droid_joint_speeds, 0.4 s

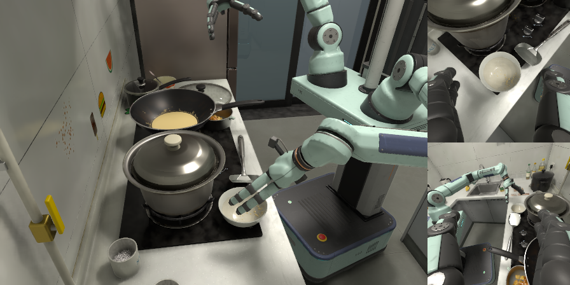R joints 19 12 2 99 13 102 -44, 519 -203 468, 5 92 -40, 96 -15 -22, 152, tips 0 -92 177, 15 90 178, -15 90 178. L joints 61 74 87 88 134 -79 -109, 694 294 169, 28 -54 -79, -89 -45 0, 152, tips 0 97 174, 15 -96 175, -15 -96 175. Torso joints 537. Camera 1068 834 770, -33 -75 -58, -91 41 -1

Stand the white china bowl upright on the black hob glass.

done
